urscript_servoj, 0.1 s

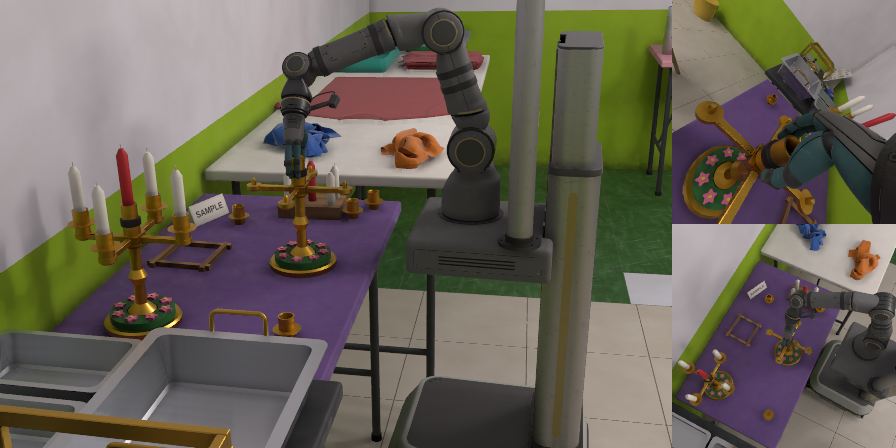R joints -2 8 14 102 37 66 -91, 401 202 940, -1 -1 -100, -6 100 -1, 45, tips 13 11 104, 20 68 105, 5 68 105. Torso joints 427. Camera -139 1783 1460, 26 -90 -36, -96 -27 -4
servoj([-0.0409, 0.1433, 0.2415, 1.7779, 0.6503, 1.1605, -1.5947])
rq_move(114)
set_thumb([0.013, 0.011, 0.104])
set_index([0.020, 0.068, 0.105])
set_middle([0.005, 0.068, 0.105])
set_torso([0.427])

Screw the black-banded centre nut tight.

servoj([-0.0554, 0.3689, 0.2933, 1.4955, 0.5160, 1.4989, -1.9267])
rq_move(148)
set_thumb([0.013, 0.017, 0.104])
set_index([0.020, 0.063, 0.105])
set_middle([0.005, 0.059, 0.105])
